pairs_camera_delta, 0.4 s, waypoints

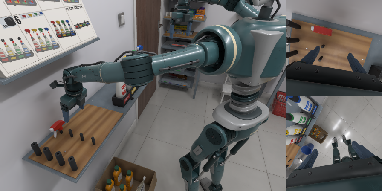R 210 -349 967, -1 83 56, 87 -27 41, 110. L -317 79 773, -24 75 61, 36 -52 78, 90. Base. Camera 611, 1 -83 -56

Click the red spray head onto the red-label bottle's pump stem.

R: position x=+0 y=+0 z=+0 | L: position x=-71 y=+18 z=-24 rotation rx=-0.2 ry=-0.6 rz=+1.1 | base forward=+0 left=+0 turn_left=+0.0
